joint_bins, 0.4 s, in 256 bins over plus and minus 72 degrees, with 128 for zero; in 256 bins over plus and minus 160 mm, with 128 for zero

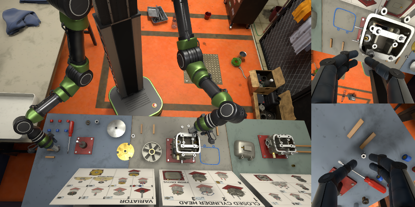R joints 67 11 82 40 -90 95, 323 -616 52, 0 0 -100, -94 -33 0, 25, tips 0 -22 145, 12 20 147, -12 20 147. L joints -9 41 71 43 -112 96, 660 61 260, 1 0 -100, -33 -94 -1, 13, tips 0 11 142, 12 -19 146, -12 -19 146. Torso joints 712. Base. Camera 740 -254 1080, -34 23 -91, 48 88 4

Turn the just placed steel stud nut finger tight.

128 127 129 128 128 128 53 128 128 128 128 128 128 128 128 128 128 128 129 128 128 128 62 128 119 127 128 128 128 128 128 128 128 128 128 128
